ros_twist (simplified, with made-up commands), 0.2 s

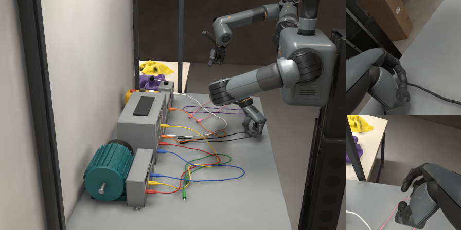R 409 -473 201, 36 5 -93, -29 -94 -17, 10, tips 17 28 107, 26 65 109, 6 44 75, -13 40 66. L 207 -49 20, 5 11 -99, 86 -52 -2, 0, tips 18 -37 108, 24 -49 109, 6 -44 64, -13 -42 57. Base. Camera 388 1640 847, 9 -91 -40, -99 -11 1

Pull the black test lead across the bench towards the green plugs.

right_twist: {linear: {x: 0.000, y: 0.000, z: 0.000}, angular: {x: 0.00, y: 0.00, z: 0.00}}
right_gripper: {position: 0.010}
right_thumb: {thumb_x: 0.000, thumb_y: 0.000, thumb_z: 0.000}
right_index: {index_x: 0.000, index_y: 0.000, index_z: 0.000}
right_middle: {middle_x: 0.000, middle_y: 0.000, middle_z: 0.000}
right_ring: {ring_x: 0.000, ring_y: 0.000, ring_z: 0.000}
left_twist: {linear: {x: 0.018, y: -0.003, z: 0.187}, angular: {x: -0.36, y: -0.20, z: -0.01}}
left_gripper: {position: 0.000}
left_thumb: {thumb_x: -0.010, thumb_y: 0.038, thumb_z: 0.031}
left_index: {index_x: 0.000, index_y: -0.035, index_z: 0.035}
left_middle: {middle_x: 0.000, middle_y: -0.001, middle_z: -0.006}
left_ring: {ring_x: -0.001, ring_y: -0.006, ring_z: -0.014}
cmd_vel: {linear: {x: 0.000, y: 0.000}, angular: {z: 0.00}}
